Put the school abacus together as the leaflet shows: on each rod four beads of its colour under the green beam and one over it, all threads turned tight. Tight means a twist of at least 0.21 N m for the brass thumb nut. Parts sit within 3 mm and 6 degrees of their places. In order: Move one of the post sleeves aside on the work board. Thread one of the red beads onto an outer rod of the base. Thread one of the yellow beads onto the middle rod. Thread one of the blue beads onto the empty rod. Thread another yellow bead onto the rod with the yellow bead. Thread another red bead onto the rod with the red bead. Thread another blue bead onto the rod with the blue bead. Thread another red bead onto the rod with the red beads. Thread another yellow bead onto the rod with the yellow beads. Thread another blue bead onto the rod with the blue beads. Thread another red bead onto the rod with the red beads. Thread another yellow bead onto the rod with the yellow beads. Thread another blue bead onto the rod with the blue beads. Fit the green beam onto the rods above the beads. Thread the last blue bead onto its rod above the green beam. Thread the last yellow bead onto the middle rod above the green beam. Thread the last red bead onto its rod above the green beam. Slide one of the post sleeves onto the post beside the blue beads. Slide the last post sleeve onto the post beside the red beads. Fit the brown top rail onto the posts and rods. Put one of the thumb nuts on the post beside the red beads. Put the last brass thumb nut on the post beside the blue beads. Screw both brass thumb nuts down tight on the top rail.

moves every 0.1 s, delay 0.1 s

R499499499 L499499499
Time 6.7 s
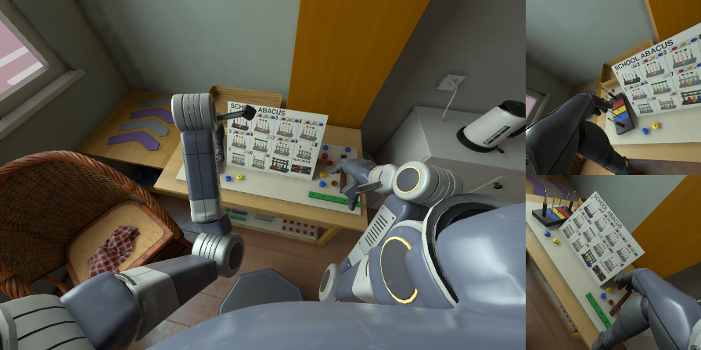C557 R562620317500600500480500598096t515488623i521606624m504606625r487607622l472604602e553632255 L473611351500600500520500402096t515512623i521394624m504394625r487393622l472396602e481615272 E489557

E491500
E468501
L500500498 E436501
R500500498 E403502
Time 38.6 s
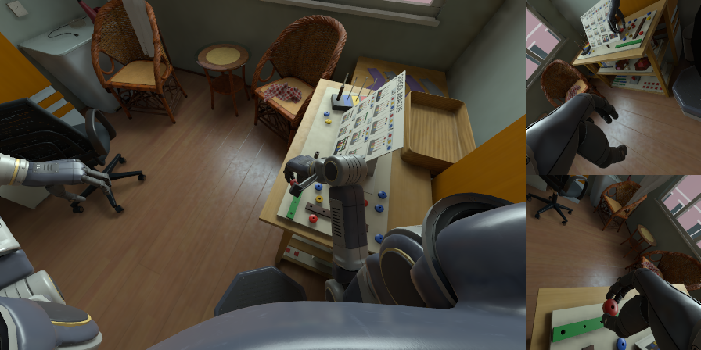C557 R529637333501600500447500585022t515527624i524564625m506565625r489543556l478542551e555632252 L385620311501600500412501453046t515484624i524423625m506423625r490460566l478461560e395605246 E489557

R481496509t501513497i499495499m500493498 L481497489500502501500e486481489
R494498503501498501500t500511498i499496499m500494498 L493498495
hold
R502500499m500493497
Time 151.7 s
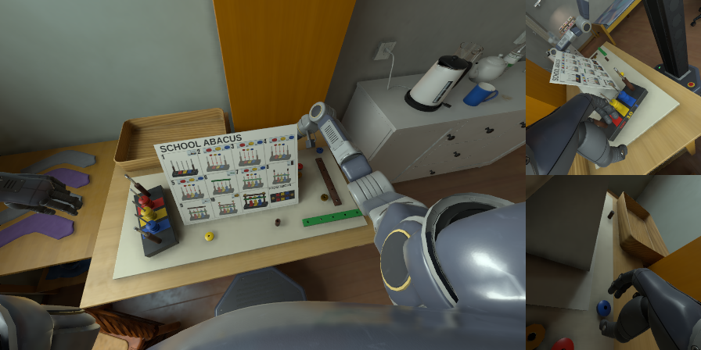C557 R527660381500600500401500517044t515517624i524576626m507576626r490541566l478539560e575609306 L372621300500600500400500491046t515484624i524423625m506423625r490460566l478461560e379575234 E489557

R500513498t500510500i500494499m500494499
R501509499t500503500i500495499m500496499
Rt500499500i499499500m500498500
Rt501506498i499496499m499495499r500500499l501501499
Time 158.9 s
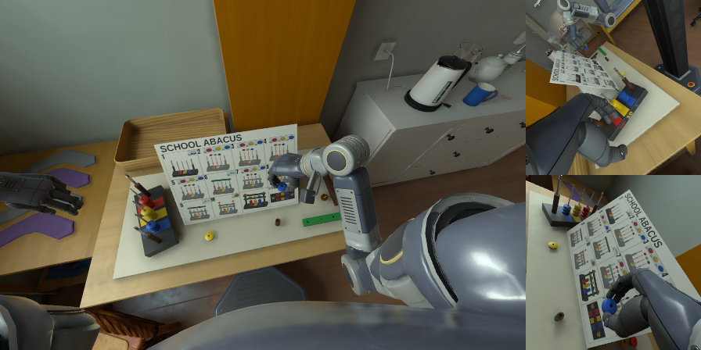C557 R520626322501600500415500553022t515528624i524565625m506566625r490542556l478542551e569630266 L372621301500600500400500491046t515484624i524423625m506423625r490460566l478461560e379575235 E489557

R448496489500499501500e502489541
R449496489
R448495489500499501500
R448495489
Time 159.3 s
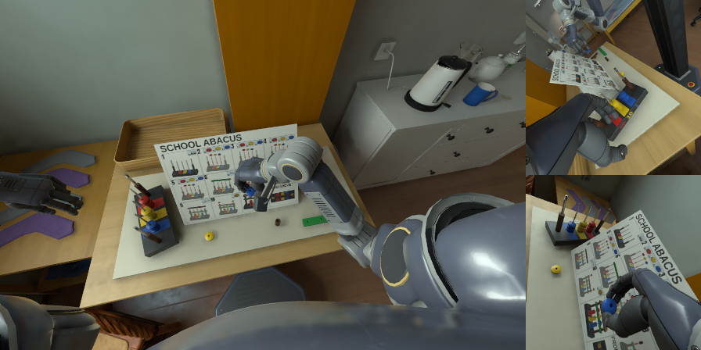C557 R494624317501600500414500551022t516529624i524565625m506565625r490543556l478542551e568626283 L372621300500600500400500491046t515484624i524423625m506423625r490460566l478461560e379575235 E489557

R448495489500499501500
R448496489500499501500
R448496489
R448495489500499501500
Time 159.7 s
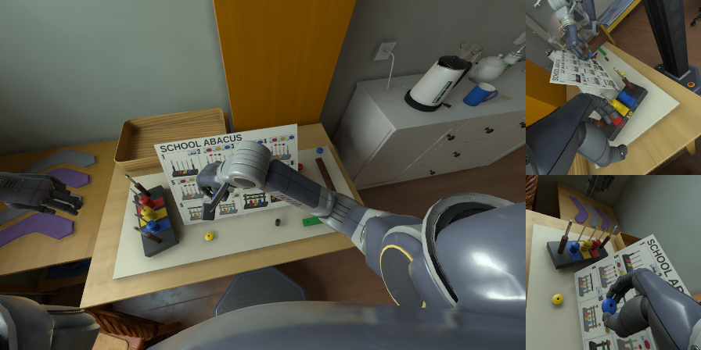C557 R471623312500600500413500549022t516529624i524565625m506565625r490543556l478542551e555619299 L372621300500600500400500491046t515484624i524423625m506423625r490460566l478461560e379575234 E489557

R448495489e459478518
R449495490500499500500
R449495490
R448496490500499501500
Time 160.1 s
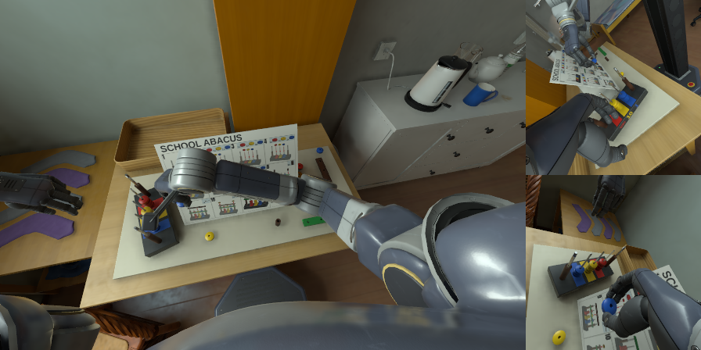C557 R450621307501600500412500548022t516529624i524565625m506565625r490543556l478542551e537609307 L372621300500600500400500491046t515484624i524423625m506423625r490460566l478461560e379575234 E489557

R448496490
R451496490500499501500
R460500492
R471505495e479487494
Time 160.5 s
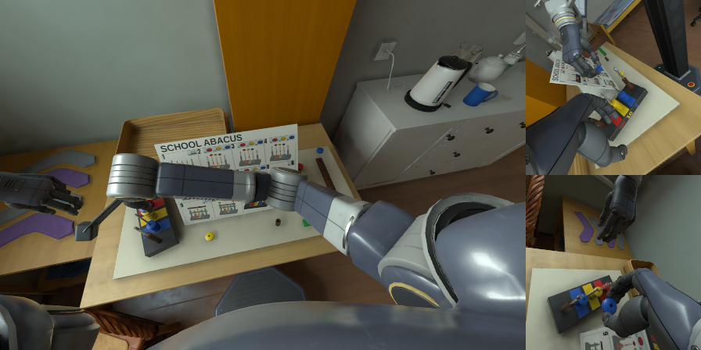C557 R424619302501600500411501546022t516529624i524565625m506565625r490543556l478542551e518599305 L372621300500600500400500491046t515484624i524423625m506423625r490460566l478461560e380575234 E489557

R486504499500500501500
R497501501
hold
hold
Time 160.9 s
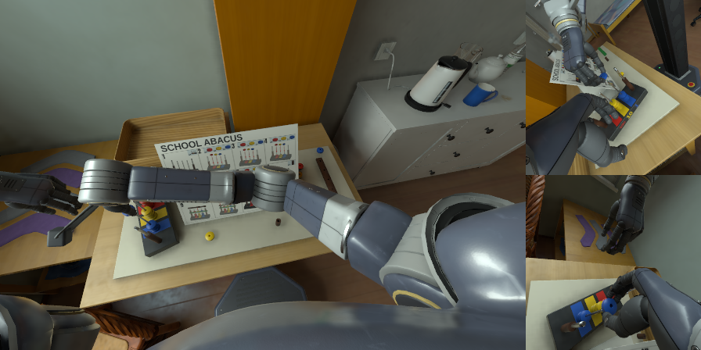C557 R416620301500600500411500546022t516529624i524565625m506565625r490543556l478542551e512596304 L373621300500600500400500491046t515484624i524423625m506423625r490460566l478461560e380575234 E489557

hold
hold
R502508499
R502516499
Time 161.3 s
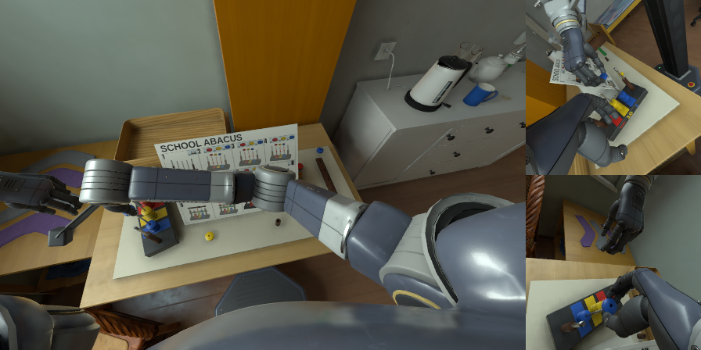C557 R416621301500600500411500546022t516529624i524565625m506565625r490543556l478542551e512596304 L373621300500600500400500491046t515484624i524423625m506423625r490460566l478461560e380575234 E489557

R502517499
R502515499
R502522499
R501531500
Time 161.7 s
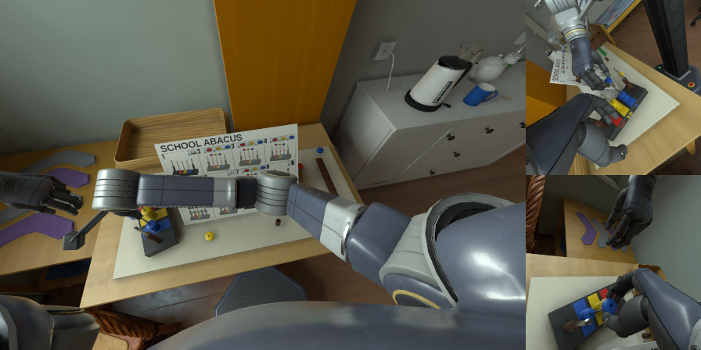C557 R416628301500600500411500546022t516529624i524565625m506565625r490543556l478542551e514599302 L373621300500600500400500491046t515484624i524423625m506423625r490460566l478461560e380575234 E489557

R501534500
R501530499
R502517499
hold
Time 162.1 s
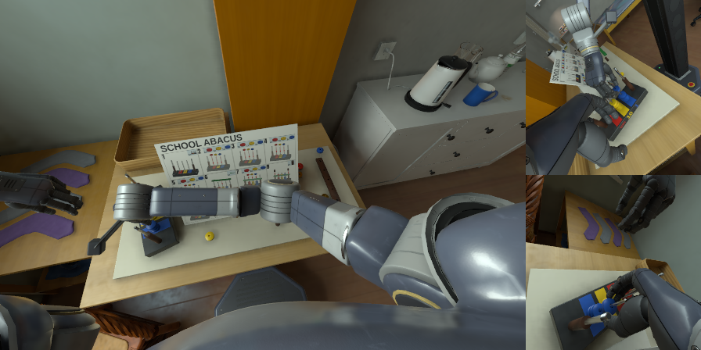C557 R416642301500600500411500546022t516529624i524565625m506565625r490543556l478542551e517604299 L373621300500600500400500491046t515484624i524423625m506423625r490460566l478461560e380575234 E489557

R501499499
hold
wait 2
Rt500507498i499496499m500496498
Rt499500500i500499500m500499500
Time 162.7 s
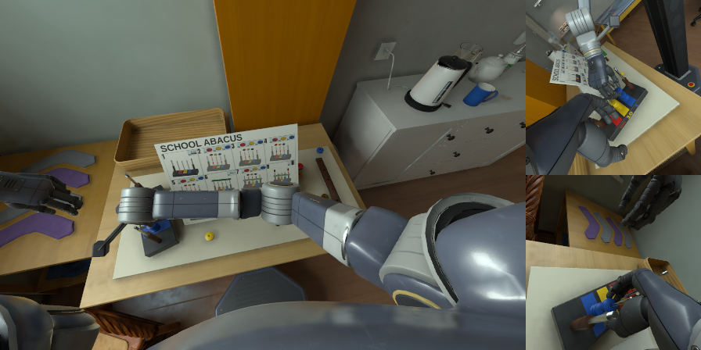C557 R416643301500600500411500546022t516528624i524565625m506565625r490543556l478542551e517605299 L373621300500600500400500491046t515484624i524423625m506423625r490460566l478461560e380575234 E489557

Rt500499500i500502500m500502500
R501496500t500498500i500503500m500503500
R501482499t501497500i500504500m500504500
R501467499t500492500i500508500m500509500r500499502l500499502e494486508
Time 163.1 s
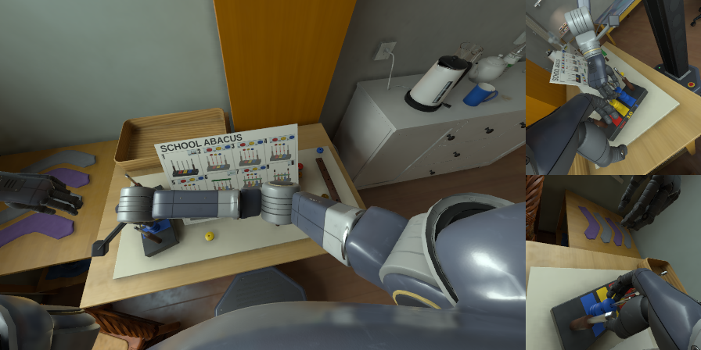C557 R416642301500600500411500546027t515526624i524568625m506568625r490543556l478542551e517605299 L373621300500600500400500491046t515484624i524423625m506423625r490460566l478461560e380575234 E489557

R502455499t500492500i500508500m500509500r501497503l500500503e491481511
R506451500t499493500i500506500r500498506l501498505e492481510
R520460504r500499504l500499503
R537474509l501498504
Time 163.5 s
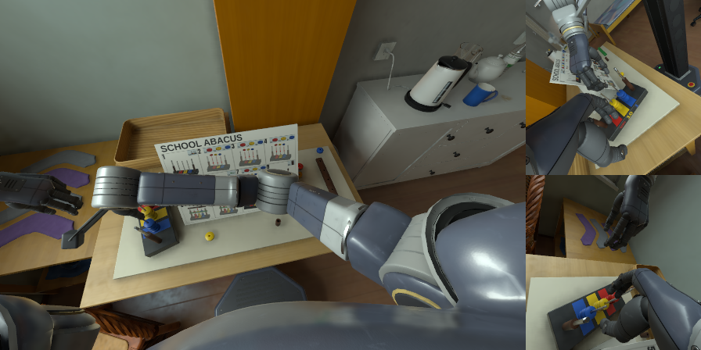C557 R418623301500600501411499546044t515518624i524576625m506577625r490540560l478540555e514599303 L373621300500600500400500491046t515484624i524423625m506423625r490460566l478461560e380575234 E489557

R548486513r500500502
R552492514r500500502l501499503 L504498500
R553495514r500500502e538515508 L516497501500497500500
R553495513r500500502 L530496502500493500500
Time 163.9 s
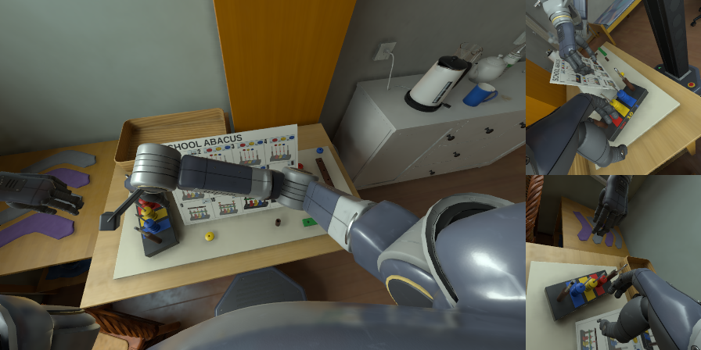C557 R438617307499600500411499546045t515516624i524577625m506577625r490540563l479539559e527603307 L374621301500600500401500490046t515484624i524423625m506423625r490460566l478461560e379575234 E489557

R553495513r500500502 L543495503500490500500
R553495513r500500502 L552494504500488500500e506514482
R553495513 L556494504500487500500e505510485
R553495513 L556494505500487500500e505510488
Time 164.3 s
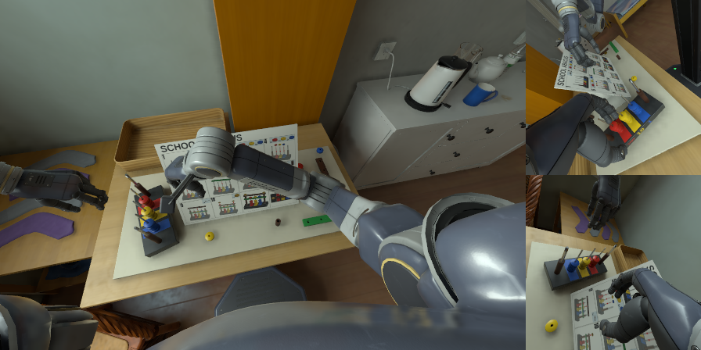C557 R458615312499600501411499546045t515516624i524577625m506578625r490540565l479539559e544610308 L390619302500600500403500477046t515484624i524423625m506423625r490460566l478461560e381580227 E489557

R553495514 L556495505500488500500e505511493
R553495514 L556497505500489499500e504510497
R553495514 L556498505501489499500e503508502
R552495514 L556498506501489500500e502507507
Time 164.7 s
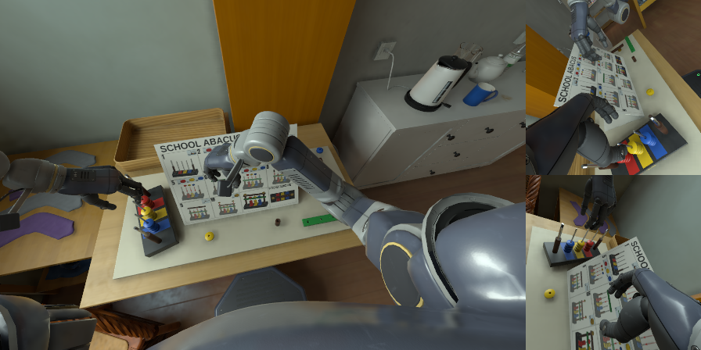C557 R483612319499600501411499546045t515516624i524577625m506578625r490540566l479539559e559615303 L417617305500600500409500458046t515484624i524423625m506423625r490460566l478461560e383584224 E489557

R552495514 L555500506500488500500e501506512
R552496514 L555501506500487499500e500505517
R552497516 L555502506500487499500e500504524
R552497517 L555503506500487500500e500503532
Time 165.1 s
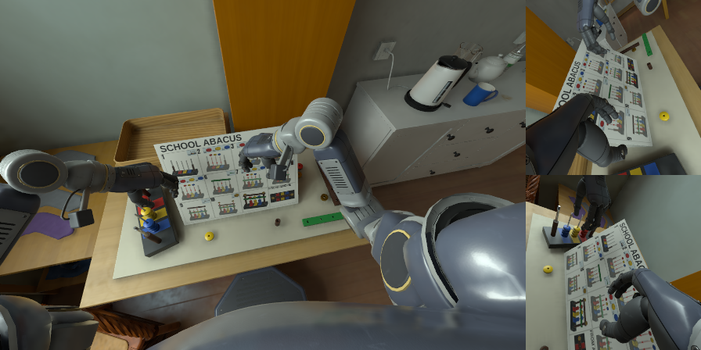C557 R505610326499600501411499546045t515516624i524577625m506578625r490540566l479539559e571619296 L441618308500600500419500442046t515484624i524423625m506423625r490460566l478461560e383587229 E489557

R551498518e531494490 L556504506500488500500e503504540
R550500519e542487491 L556505506501488499500e508507548
R550501520e543484490 L555505507501488499500
R550501521e531488490 L555505507500488500500
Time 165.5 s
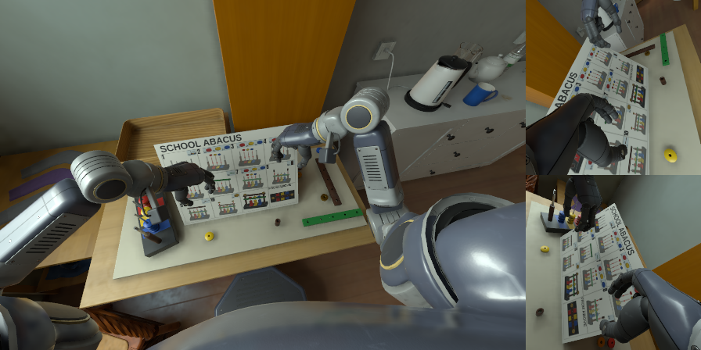C557 R527610334500600500411500546045t515516624i524577625m506578625r490540566l479539559e585617290 L465620311500600500430500428046t515484624i524423625m506423625r490460566l478461560e384588246 E489557

R549502522500499500500e519492492 L555505506500488500500
R548503523e514492494 L554507506500488500500
R547504524 L554509505501488499500
R547504524 L554510504501488499500
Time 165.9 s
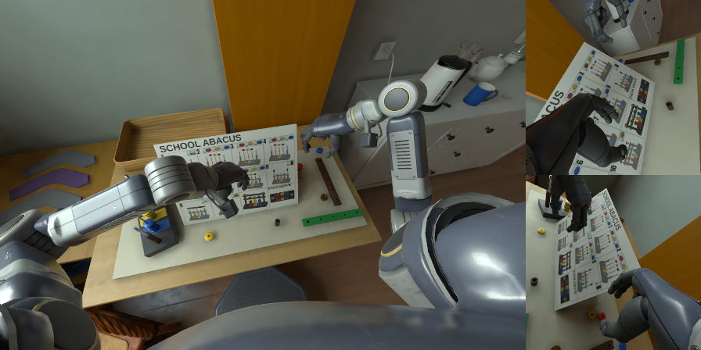C557 R549611344499600500411499545045t515516624i524577625m506578625r490540566l479539559e595613285 L489623314499600500444499417046t515484624i524423625m506423625r490460566l478461560e398593273 E489557

R546504524 L554512503500488500500
R546504524 L553514501500487500500e560508534
R546505525 L553516499501486500500e560506527
R546504525 L552517499501486500500e561506518
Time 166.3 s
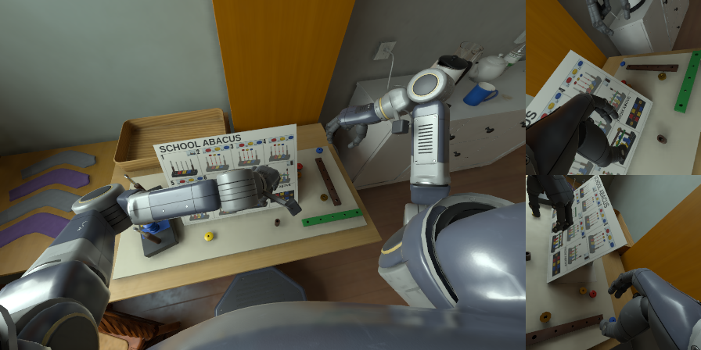C557 R569613356499600500411499545045t515516624i524577625m506578625r490540566l479539559e600608286 L512629316499600499461499408046t515484624i524423625m506423625r490460566l478461560e422598291 E489557

R545504524 L551520497501486499500e561505511
R545504524 L550522496501486499500
R545504524500500499500 L549524495500486500500
R545504524 L548525495500485500500
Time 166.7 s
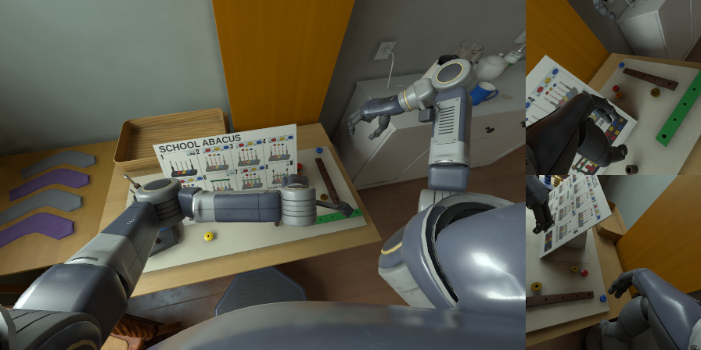C557 R590616367499600500411499545045t515516624i524577625m506578625r490540566l479539559e605600291 L534638315499600500482500402046t515484624i524423625m506423625r490460566l478461560e449600296 E489557

R543504523 L546524494501486499500e556497491
R541504522 L545523495501486499500e554493488
R536503520 L544523495500486499500e556491483
R530503517 L544524495500486499500
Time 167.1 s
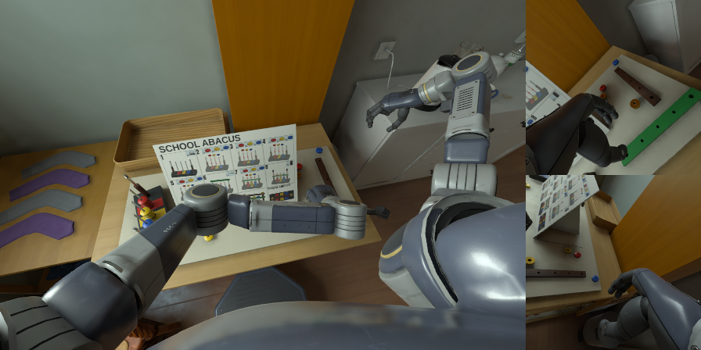C557 R609618378499600499411500545045t515516624i524577625m506578625r490540566l479539559e607587299 L555650314499600500505500400046t515484624i524423625m506423625r490460566l478461560e474600292 E489557

R518501509 L535522496501489499500
R506500502 L521522496501494499500
L509515498500497499500
L502506499
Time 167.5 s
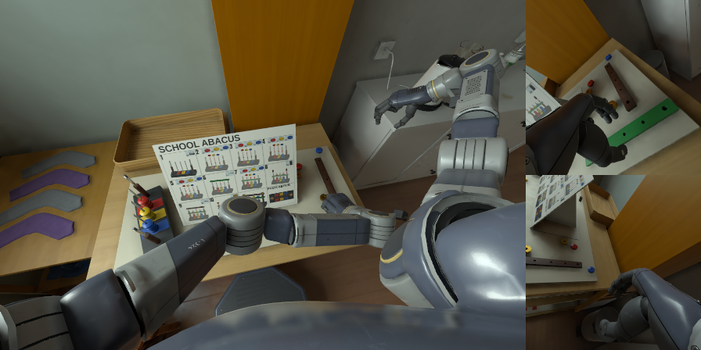C557 R615619382499600500411500545045t515516624i524577625m506578625r490540566l479539559e605576306 L568660312499600500519500402046t515484624i524423625m506423625r490460566l478461560e494596282 E489557

hold
R499499498 L499499499
hold
hold
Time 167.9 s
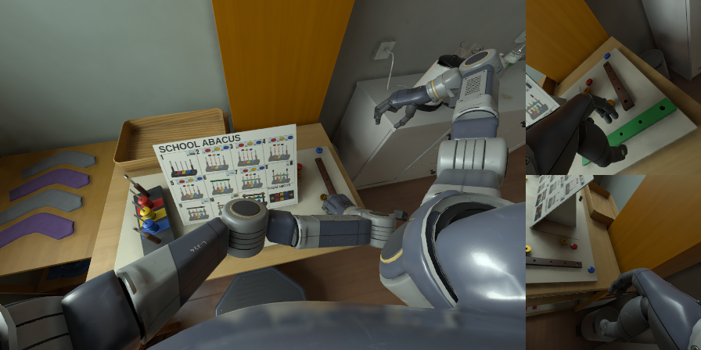C557 R615619382500600500411500545045t515516624i524577625m506578625r490540566l479539559e606576306 L568660312500600500519500402046t515484624i524423625m506423625r490460566l478461560e495596281 E489557

hold
R496498497 L497499498
hold
R498499497
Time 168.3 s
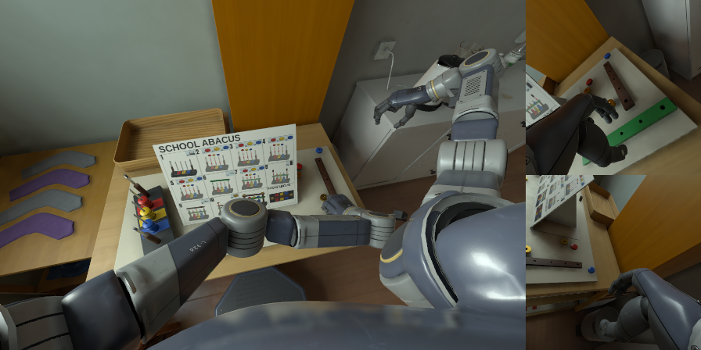C557 R615619381500600500411500545045t515516624i524577625m506578625r490540566l479539559e606577306 L568660312500600500519500402046t515484624i524423625m506423625r490460566l478461560e495596281 E489557

hold
hold
L500507499t500497500i500502500m500502500
L500513500t500495500i500505500m500505500
L499513500t500495500i500505500
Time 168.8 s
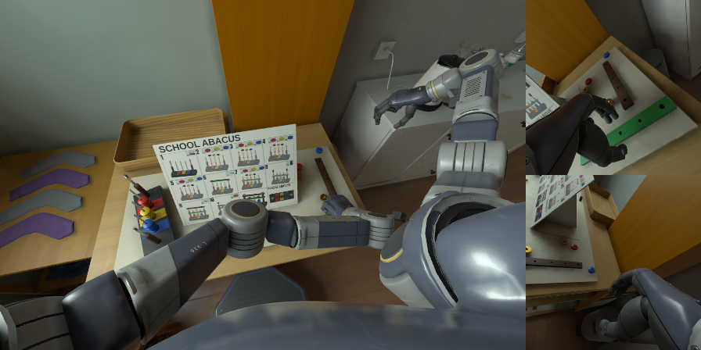C557 R615619381500600500411500545045t515516624i524577625m506578625r490540566l479539559e606577306 L568662312500600500519500402045t515483624i524423625m506423625r490460566l478461560e495597281 E489557

L499509499t500495500i500505500m500505500
Lt500496500i500505500m500505500
Lt500496500i500505500
Lt500495500i500505500m500505500
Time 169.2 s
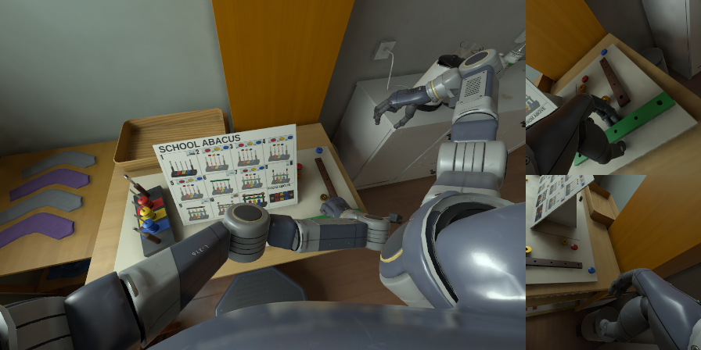C557 R615619381500600500411500545045t515516624i524577625m506578625r490540566l479539559e606577306 L568666312500600500519500402032t515477625i524431625m506431625r490460566l478461560e496598279 E489557

L499500500t500495500i500505500m500505500
Lt500494500i500505500m500505500
Lt500493499i500505500m500505500
Lt500492499i500505500m500505500
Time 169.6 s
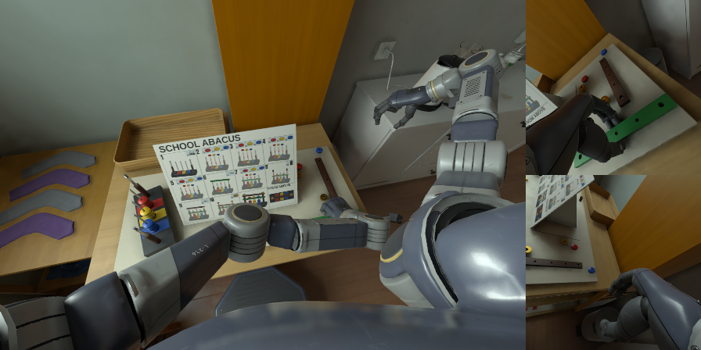C557 R615619381500600500411500545045t515516624i524577625m506578625r490540566l479539559e606577306 L568666312500600499519499402025t515476625i524436626m506436625r490460566l478461560e496598279 E489557

L498498500i499502499m500501499
L498487499t501485496i499505498m500504498r500500498l500500498
L497475499501501500500t502478494i498509497m499508496r500500497l501500497
L490470498501502500500t503478493i498511497m499510496
